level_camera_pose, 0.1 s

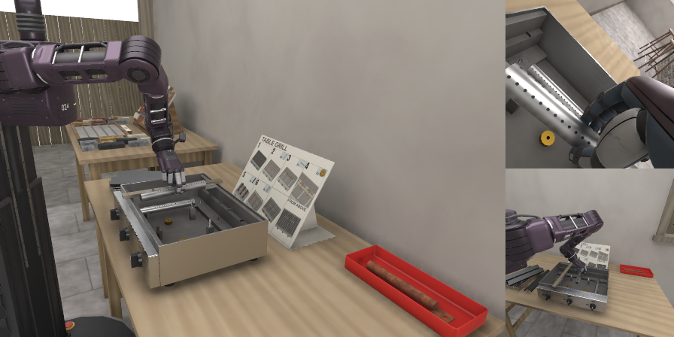R -213 376 954, 0 100 0, 58 0 -82, 19, tips 13 23 104, 19 55 105, 6 55 105, -8 34 48, -18 33 44. Base. Camera 537, 1 31 95, 100 -3 0
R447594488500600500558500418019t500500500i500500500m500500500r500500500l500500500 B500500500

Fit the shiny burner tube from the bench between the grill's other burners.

R447594488499600500558500418005t502521493i499488496m499488495 B488537478
